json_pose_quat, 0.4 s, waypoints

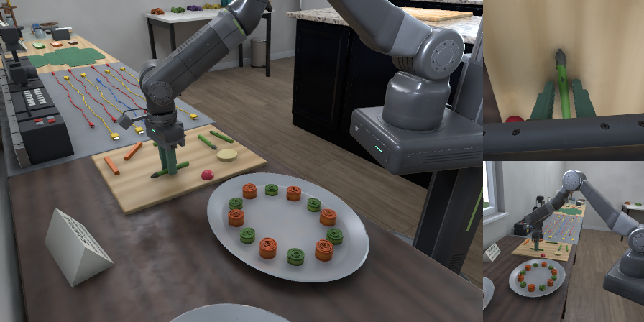R 706 15 25, 0 0 -100, 49 -87 0, 24. Camera 631 793 461, -12 -87 -49, -99 15 -2
{"arm": {"position": [0.706, 0.015, 0.025], "rotation": [0.001, -0.967, -0.254, -0.001], "gripper": 0.024}}

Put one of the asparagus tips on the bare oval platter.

{"arm": {"position": [0.705, 0.015, 0.025], "rotation": [0.001, -0.968, -0.250, -0.003], "gripper": 0.018}}
